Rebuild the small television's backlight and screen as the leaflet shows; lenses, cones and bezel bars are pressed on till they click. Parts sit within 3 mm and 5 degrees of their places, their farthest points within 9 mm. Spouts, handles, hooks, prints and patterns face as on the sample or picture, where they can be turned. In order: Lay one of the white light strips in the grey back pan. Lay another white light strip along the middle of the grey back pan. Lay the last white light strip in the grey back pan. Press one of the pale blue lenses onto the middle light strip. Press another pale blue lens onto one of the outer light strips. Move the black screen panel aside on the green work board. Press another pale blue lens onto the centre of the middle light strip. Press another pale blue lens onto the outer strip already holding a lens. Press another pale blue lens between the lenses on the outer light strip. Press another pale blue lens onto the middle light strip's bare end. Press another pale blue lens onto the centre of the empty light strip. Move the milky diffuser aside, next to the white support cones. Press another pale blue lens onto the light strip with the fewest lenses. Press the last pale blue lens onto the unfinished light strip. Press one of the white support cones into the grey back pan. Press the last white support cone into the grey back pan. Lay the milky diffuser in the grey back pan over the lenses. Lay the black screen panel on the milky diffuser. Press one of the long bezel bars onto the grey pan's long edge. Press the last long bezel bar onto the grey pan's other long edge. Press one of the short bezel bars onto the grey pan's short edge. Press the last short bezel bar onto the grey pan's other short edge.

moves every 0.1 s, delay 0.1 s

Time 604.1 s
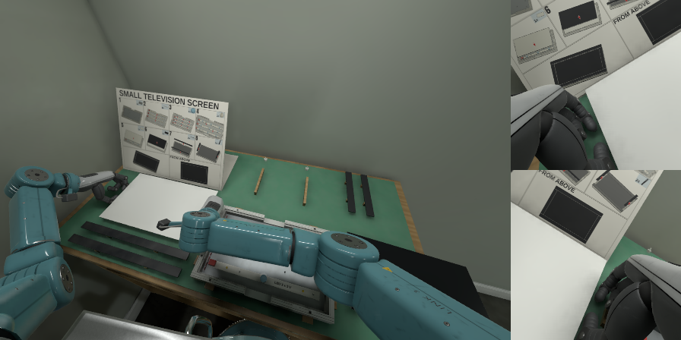C547 R464634327478597512528495596009t517530607i518564608m506544575e538586278 L382634349525597499476505403009t518471606i518435608m506457574e401597269 E509547

R492500502 L508500498
R492500502 L507500498
R494500502 L506500498
hold
Lt502500500
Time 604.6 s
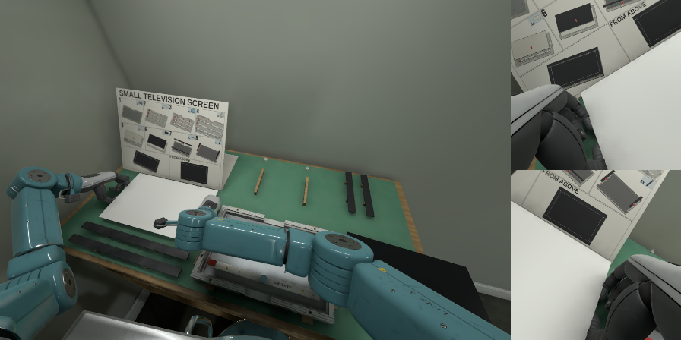C547 R462635328478597512529495596010t516530607i517565608m506544575e536585278 L384634348524597499477505403010t516471606i517435608m506457574e402599268 E509547

Rt503500500 Li500501500
Ri500500499 Lt503500500
Rt504499499
R496493499 L505496499
R497483499t504499500 L506487499t504500500
R505478498t505500500 L513481498
R517480496t505500501 L526483495
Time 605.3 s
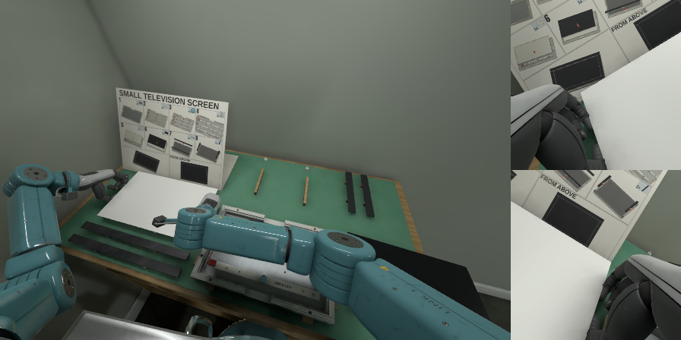C547 R464630327478597512529495596010t516529606i518565607m506544575e538585279 L385629348525597499477505403010t516471606i517435608m506457574e402599268 E509547

R532487493499500500500e534504508 L541489492t504500500i500502499
R543493491e545506506 L552495490t505500500
R549497490500500500500i500500501e550507501 L558499490i500502500
R551498489t505500501e552506496 L561501489
R552498489e552504493 L561501488
